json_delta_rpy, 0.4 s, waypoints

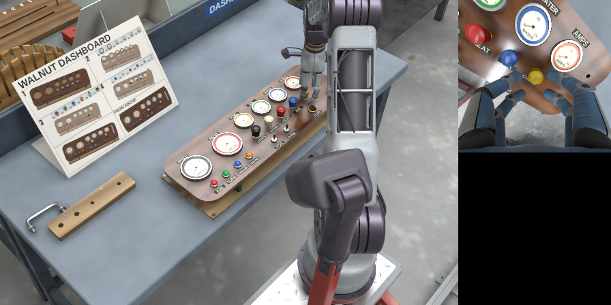R 681 -424 107, 0 0 -100, 64 -77 0, 41, tips 18 -29 147, 18 28 146, -18 24 147, -18 -24 147. Base. Camera 0 626 1184, 46 -48 -74, -72 -69 0

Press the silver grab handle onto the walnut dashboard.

{"arm": {"position": {"x": 30.3, "y": 84.6, "z": 37.0}, "rotation": {"roll": 0.3, "pitch": 0.3, "yaw": -5.3}, "grip": 0.58, "thumb": {"thumb_x": 0.0, "thumb_y": -17.0, "thumb_z": -0.1}, "index": {"index_x": 0.0, "index_y": 17.9, "index_z": 0.0}, "middle": {"middle_x": 0.0, "middle_y": 18.6, "middle_z": -0.1}, "ring": {"ring_x": 0.0, "ring_y": -18.3, "ring_z": -0.1}}, "base": {"forward": 0.0, "left": 0.5, "turn_left": 0.0}}
